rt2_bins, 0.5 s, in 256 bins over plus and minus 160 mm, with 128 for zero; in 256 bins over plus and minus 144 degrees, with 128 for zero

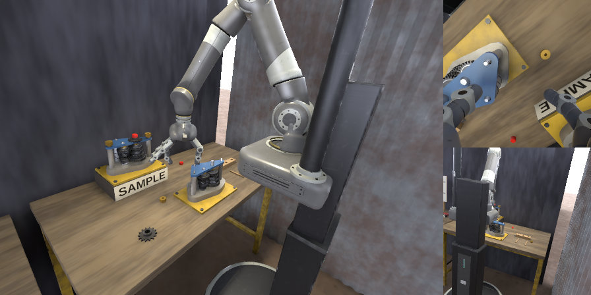R 453 137 193, 0 0 -100, 64 77 0, 94, tips 0 -66 176, 30 125 157, 0 52 178, -30 125 157. Base. Camera -159 665 589, 56 -74 -37, -77 -63 9

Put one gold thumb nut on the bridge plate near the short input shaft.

0 144 167 114 128 128 155 159 128 138 127 128 128 128 128 116 114 128 128 128 128 128 128
